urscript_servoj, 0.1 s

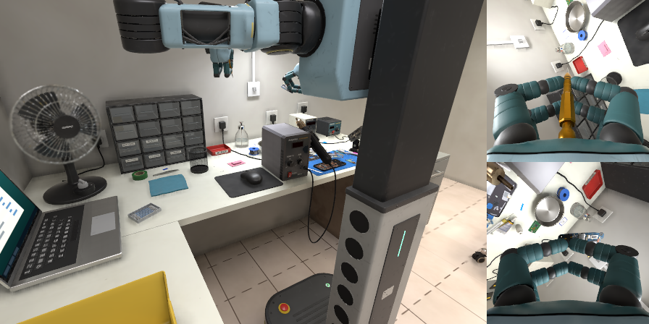R joints 69 53 -73 132 47 -79 32, 481 -115 1079, 59 17 -79, 53 66 54, 0, tips 19 -8 109, 19 9 110, -19 6 108, -19 -5 108. L joints 83 84 -71 135 -93 56 -164, 460 200 1170, 55 -42 -72, -57 43 -69, 4, tips 19 10 109, 19 -11 109, -19 -5 108, -19 6 107. Torso joints 787. Base. Camera -433 584 1214, 82 -41 -39, -45 -89 -2
servoj([1.1977, 0.9287, -1.2702, 2.2999, 0.8260, -1.3770, 0.5533]) # right
rq_move(255) # right
set_thumb([0.019, -0.008, 0.109]) # right
set_index([0.019, 0.009, 0.110]) # right
set_middle([-0.019, 0.006, 0.108]) # right
set_ring([-0.019, -0.005, 0.108]) # right
servoj([1.4473, 1.4720, -1.2349, 2.3552, -1.6310, 0.9851, -2.8537]) # left
rq_move(245) # left
set_thumb([0.019, 0.010, 0.109]) # left
set_index([0.019, -0.011, 0.109]) # left
set_middle([-0.019, -0.005, 0.108]) # left
set_ring([-0.019, 0.006, 0.107]) # left
set_torso([0.787])
set_base([0.000, 0.000, 0.0000])

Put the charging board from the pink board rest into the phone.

servoj([1.1980, 0.9261, -1.2707, 2.2988, 0.8253, -1.3782, 0.5539]) # right
set_thumb([0.019, -0.003, 0.106]) # right
set_index([0.019, -0.002, 0.100]) # right
set_middle([-0.019, -0.001, 0.103]) # right
set_ring([-0.019, 0.001, 0.103]) # right
servoj([1.4468, 1.4737, -1.2350, 2.3542, -1.6294, 0.9843, -2.8565]) # left
rq_move(255) # left
set_thumb([0.019, 0.005, 0.106]) # left
set_index([0.020, -0.003, 0.104]) # left
set_middle([-0.019, 0.000, 0.104]) # left
set_ring([-0.019, 0.000, 0.104]) # left
set_base([-0.021, -0.058, -0.0019])
